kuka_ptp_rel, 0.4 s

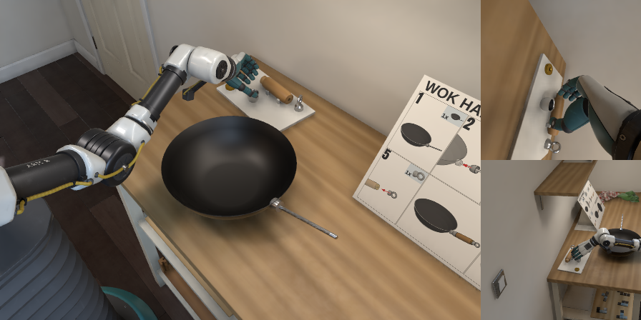R joints 54 -10 56 -6 -53 -57, 759 -158 59, 49 -45 -75, 67 74 0, 53, tips 15 13 124, 21 81 125, 4 81 125, -12 82 122, -27 84 109. Torso joints 315. Base. Camera 34 -682 732, 53 42 -74, 59 -80 -3

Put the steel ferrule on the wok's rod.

PTP_REL {A1 -0.91, A2 0.23, A3 -2.24, A4 0.01, A5 3.15, A6 0.13}
GRIP(53.8)
